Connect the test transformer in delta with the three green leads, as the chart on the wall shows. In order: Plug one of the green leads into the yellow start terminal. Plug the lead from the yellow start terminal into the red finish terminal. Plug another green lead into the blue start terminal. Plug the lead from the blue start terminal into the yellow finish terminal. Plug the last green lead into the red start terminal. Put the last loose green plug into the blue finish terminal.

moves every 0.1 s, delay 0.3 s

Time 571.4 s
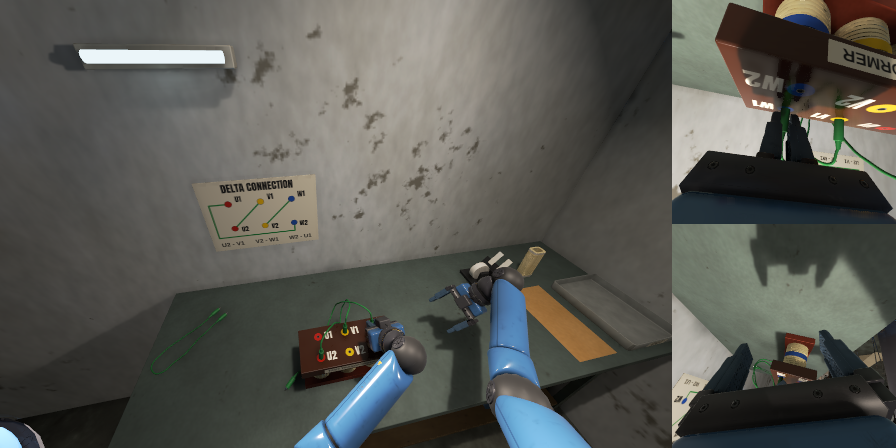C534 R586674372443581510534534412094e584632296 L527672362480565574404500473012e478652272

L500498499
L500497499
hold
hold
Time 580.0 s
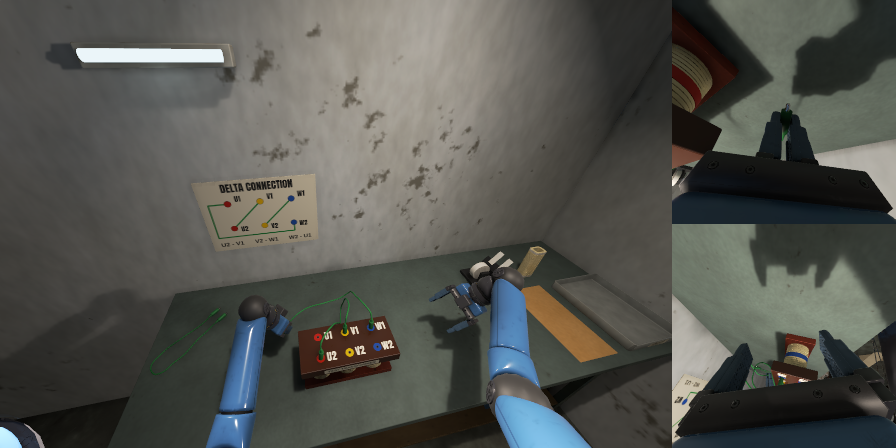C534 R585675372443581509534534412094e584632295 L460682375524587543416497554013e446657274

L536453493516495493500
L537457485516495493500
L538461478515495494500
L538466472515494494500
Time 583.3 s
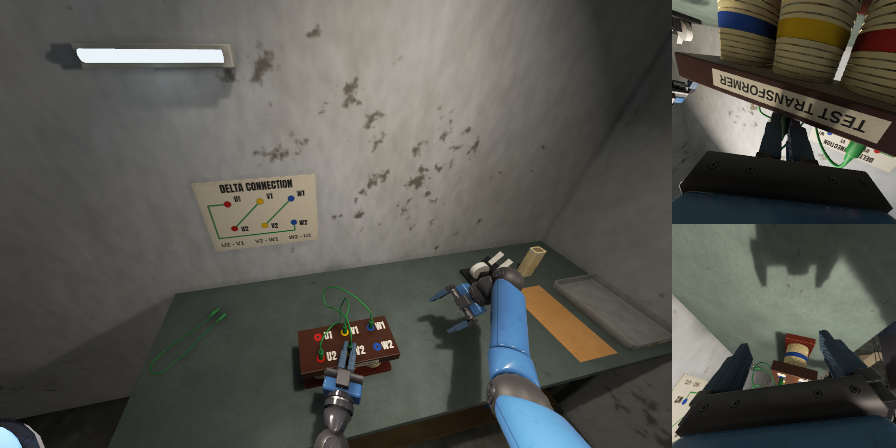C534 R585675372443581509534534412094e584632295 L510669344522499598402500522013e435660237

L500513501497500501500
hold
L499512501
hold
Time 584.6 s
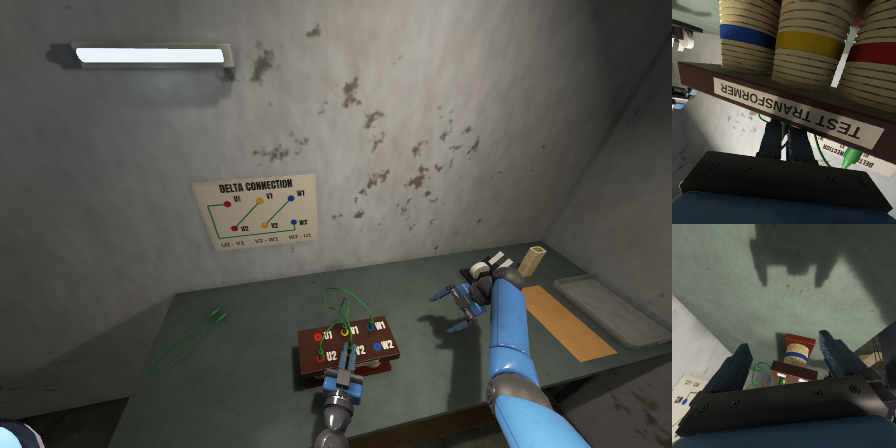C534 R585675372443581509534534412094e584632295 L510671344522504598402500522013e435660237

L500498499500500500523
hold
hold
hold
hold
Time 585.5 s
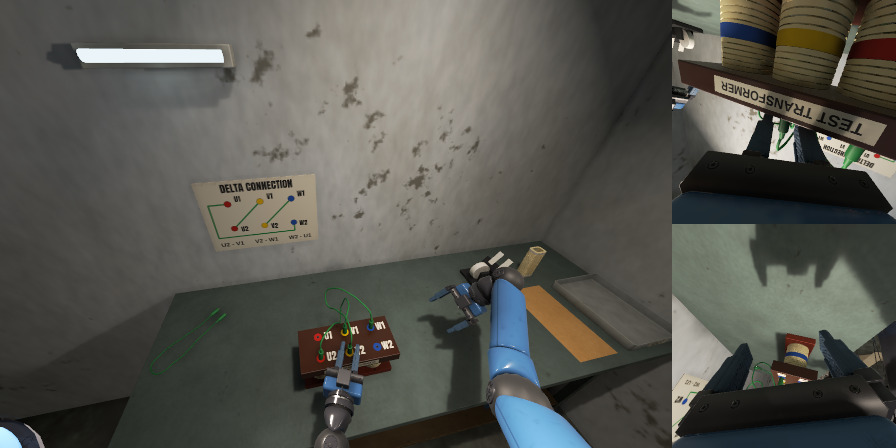C534 R585675372443581509534534412094e584632295 L510670344522504598402500522036e435660237

L497499489498500496500
L490495477495500492500
L481490462490500485500
L472487456485500480500
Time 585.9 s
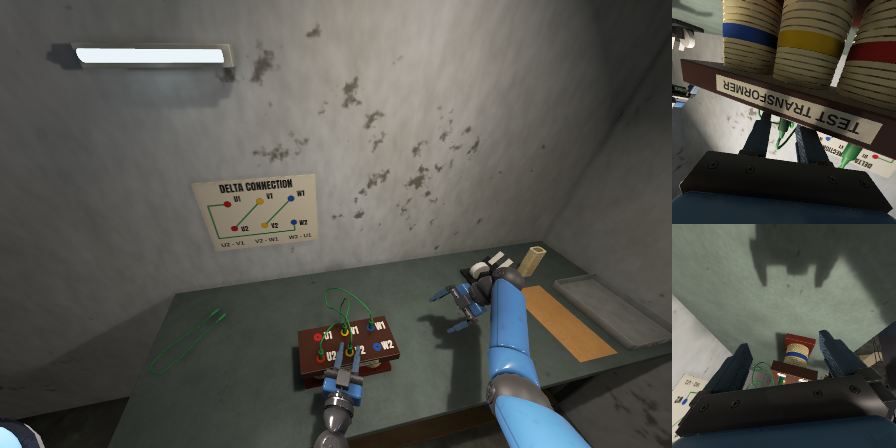C534 R585675372443581509534534412094e584632295 L508670340522505597403505522036e433660236

L465486459482498477500
L460488468481496475500
L457493479479494474500
L459496490480493476500
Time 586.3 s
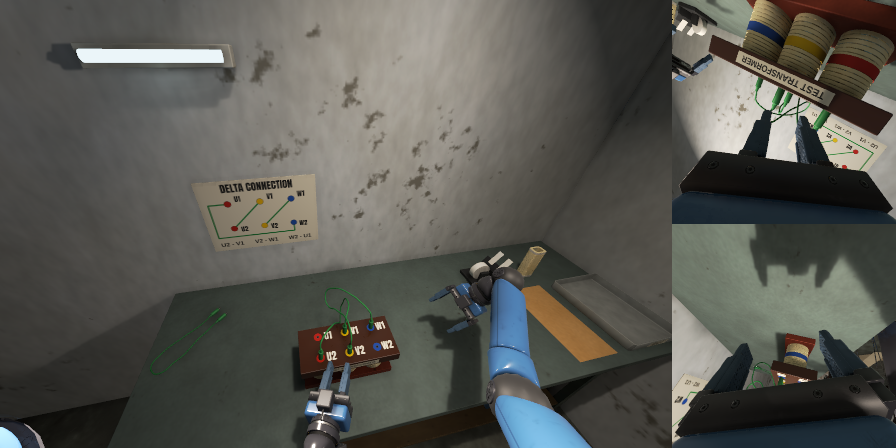C534 R585675372443581509534534412094e584632295 L496665323524521595409539515036e415653228

L466499498483492480500
L471501504486492484500
L475503508488493486500
L475504512488492487500
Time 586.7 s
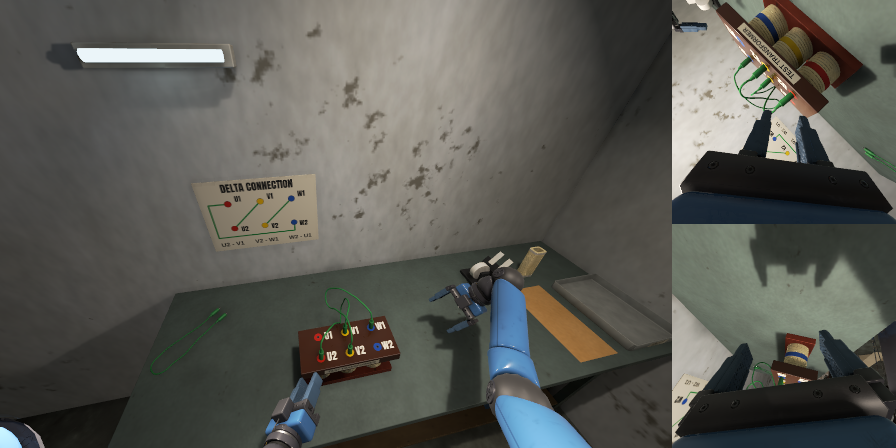C534 R586675372443581509534534412094e584632295 L479664319524539589427568490036e411645208

L474506516487491486500
L470508522486489484500
L465511529485487482500
L462513534484485482500
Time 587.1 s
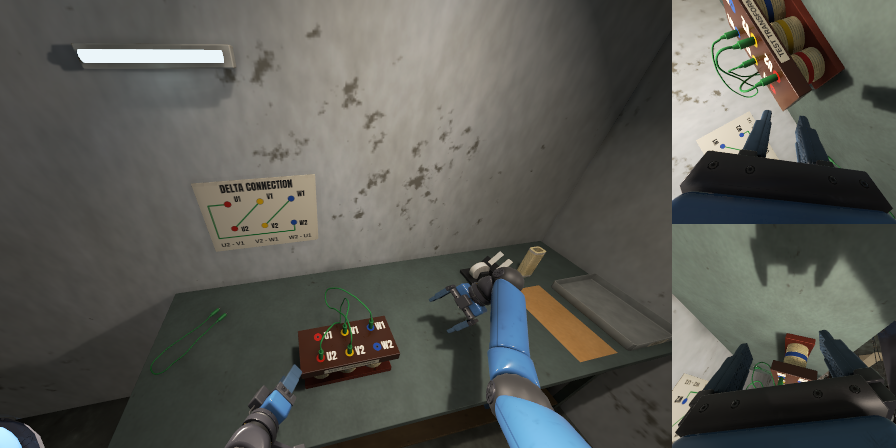C534 R585675372443581509534534412094e584632295 L468665324523549584443577470036e433646198

L461515539484483482500
L460516542485482482500
L461516542486482483500
L461516542486482484500
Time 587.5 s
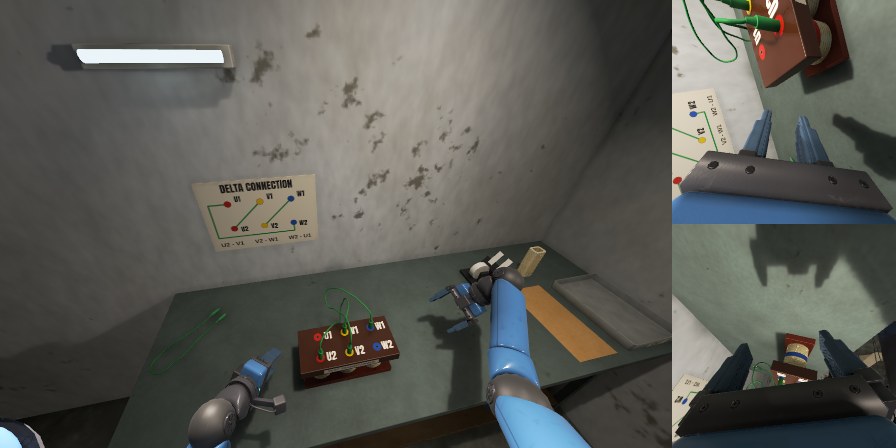C534 R585675372443581509534534412094e584632295 L452671339520562576475578443036e451657218

L462516543487482485500
L462516543488482485500
L461516542489482485500
L460515540489482486500
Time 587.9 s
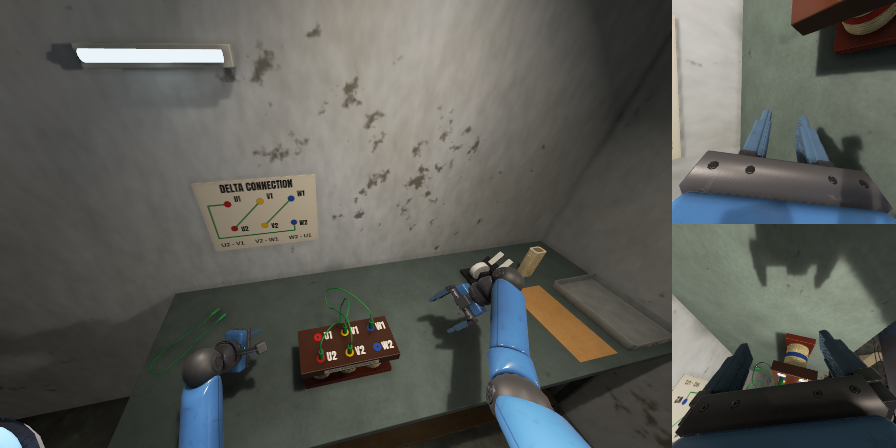C534 R585675372443581509534534412094e584632295 L435678358518572567512566426036e447661246

L459515539489481486500
L458515537490481485500
L455514534490481484500
L454514529490481484500
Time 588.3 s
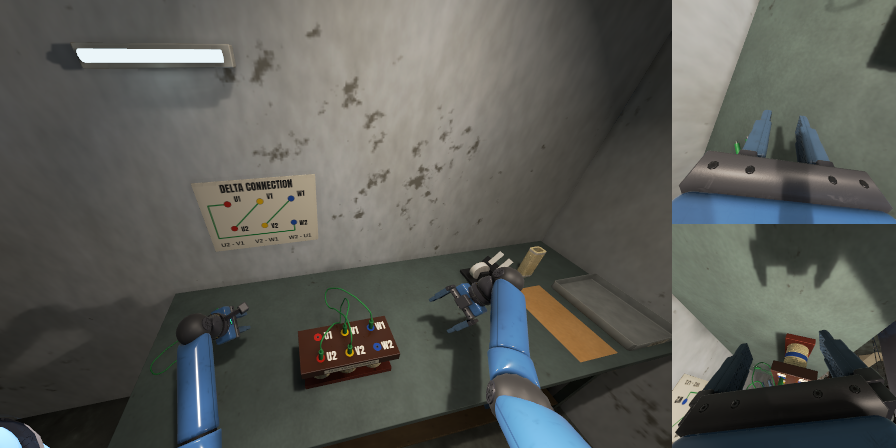C534 R585675372443581509534534412094e584632295 L417685376519579558547545424036e437657270

L454514524490482484500
L458514517490483485500
L468512509492486487500
L480511503494490491500
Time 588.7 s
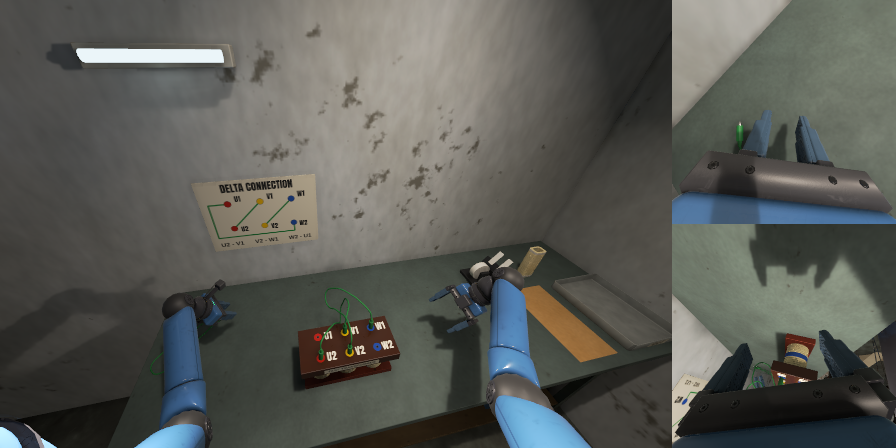C534 R585675372443581509534534412094e584632295 L394692391525583551577514438036e422646290

L491508500496494496500
L498504499498497499500
L500502500
L500500500500499500500
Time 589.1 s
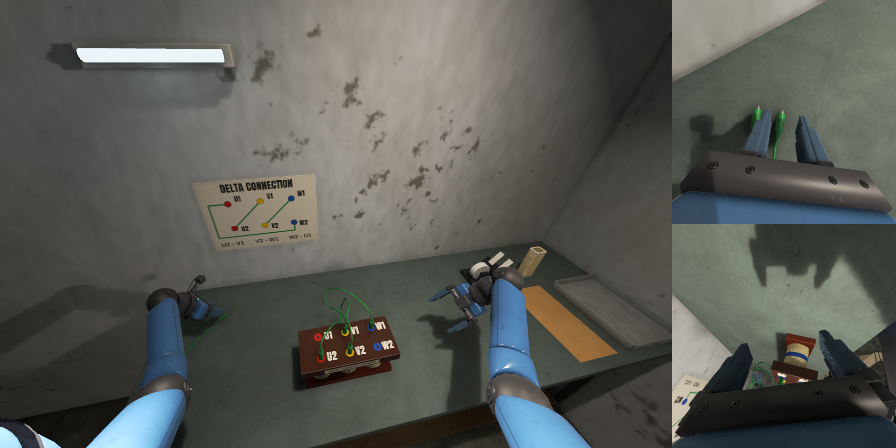C534 R586675372443581509534534412094e584632295 L387696392528584547586499449036e414637298

L500500500
hold
L500501500500500500503
L500505500501497500500
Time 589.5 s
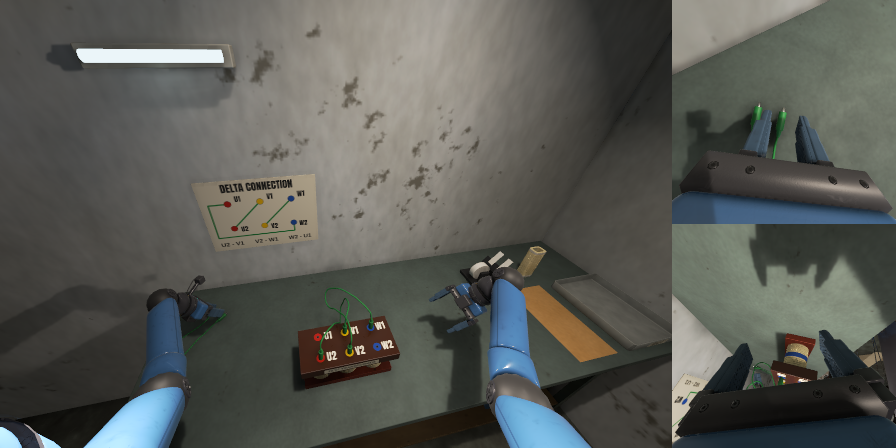C534 R585675372443581509534534412094e584632295 L387697392528584547586499450036e414637298

L500510501502495500500
L500516500502495500500
L500518500502495500500
L500518500501496500500
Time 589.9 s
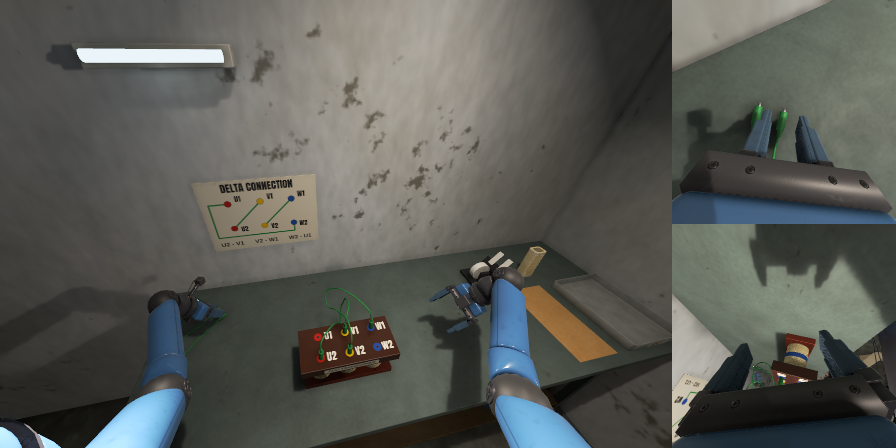C534 R585675372443581509534534412094e584632295 L387699393526583549588500453039e414639297

L500515500500498500492
L500509500500499500500
L500504500
hold
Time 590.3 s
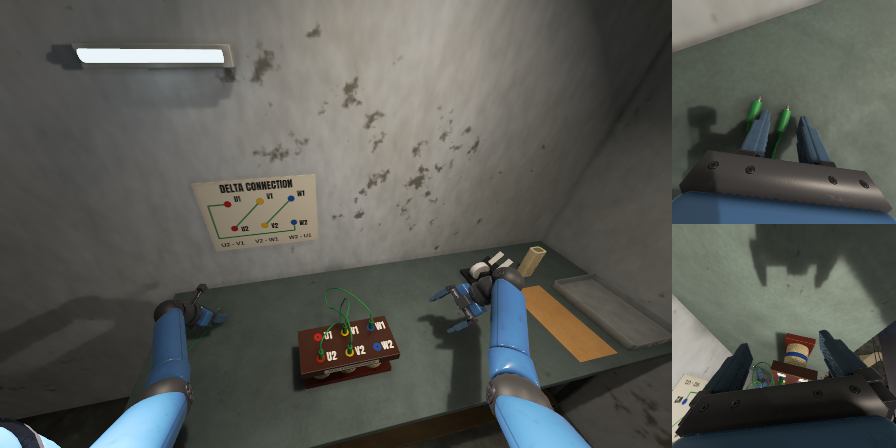C534 R585675372443581509534534412094e584632295 L387707393524582552591500458039e415639297

hold
hold
L500501500500500500469
hold
